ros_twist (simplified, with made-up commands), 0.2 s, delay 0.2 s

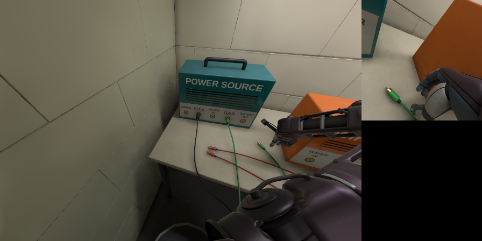R 221 -599 883, 7 -1 -100, -5 -100 0, 24, tips 13 21 104, 20 58 105, 5 58 105, -9 34 55, -18 32 49. Base. Head -28 43. Camera 123 -42 1360, 65 -34 -68, -46 -89 0

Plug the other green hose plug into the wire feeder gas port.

twist: {linear: {x: 0.025, y: -0.007, z: -0.046}, angular: {x: 0.01, y: -0.01, z: -0.04}}
gripper: {position: 0.022}
thumb: {thumb_x: 0.000, thumb_y: 0.010, thumb_z: 0.000}
index: {index_x: 0.000, index_y: -0.011, index_z: -0.002}
middle: {middle_x: 0.000, middle_y: -0.007, middle_z: 0.000}
ring: {ring_x: 0.000, ring_y: 0.000, ring_z: 0.000}
little: {little_x: 0.000, little_y: 0.000, little_z: 0.000}
cmd_vel: {linear: {x: 0.000, y: 0.000}, angular: {z: 0.00}}
head: {pan: 0.00, tilt: 0.00}
